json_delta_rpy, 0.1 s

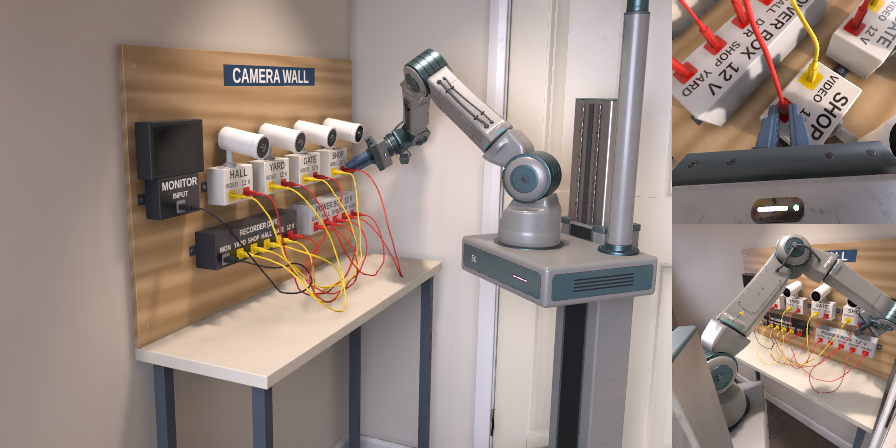R 290 -579 300, 87 -19 -47, 49 47 73, 11. Base. Camera 1075 1419 542, -34 -92 -19, -94 35 0

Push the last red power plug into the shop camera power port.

{"arm": {"position": {"x": 0.8, "y": -0.4, "z": -1.0}, "grip": 0.00}}
